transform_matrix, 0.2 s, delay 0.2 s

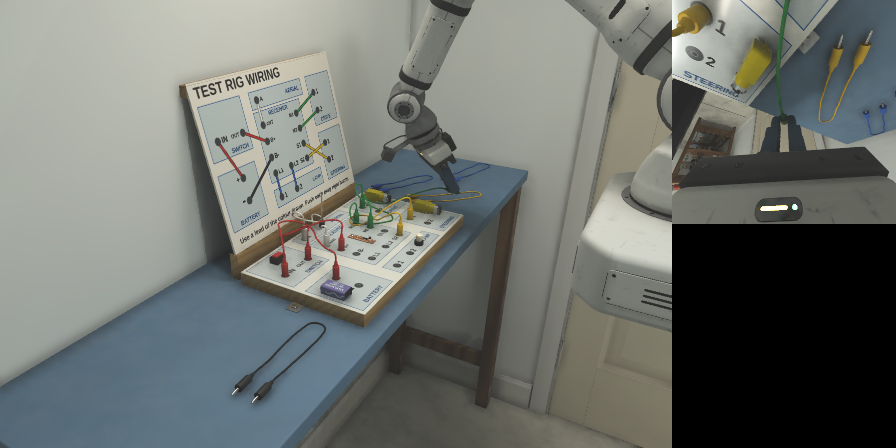R 488 -215 891, -37 -36 -86, 69 -72 0, 10. Base. Camera 91 908 1346, 48 -77 -43, -85 -53 0
matrix: 0.620 0.691 -0.370 0.488 0.591 -0.722 -0.359 -0.215 -0.515 0.004 -0.857 0.891; gripper: 0.010
base: 0.000 0.000 0.000

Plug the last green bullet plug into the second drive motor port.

matrix: 0.671 0.681 -0.291 0.492 0.585 -0.729 -0.357 -0.211 -0.455 0.069 -0.888 0.919; gripper: 0.000
